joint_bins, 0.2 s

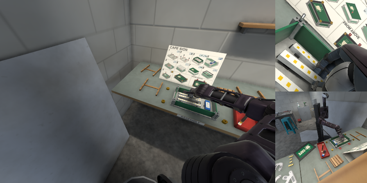R joints 102 98 -123 93 42 -46 74, 378 -600 850, 8 -8 -99, 62 -78 12, 9, tips 12 29 104, 21 50 105, 6 51 105, -9 36 47, -18 35 42. Torso joints 621. Base. Head -28 42. Camera 124 -43 1349, 66 -34 -67, -47 -89 0

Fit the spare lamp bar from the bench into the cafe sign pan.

128 124 126 129 122 117 145 0 128 128 128 128 128 127 128 128 128 128 128 128 128 128 128 128 128 128 128 128 128
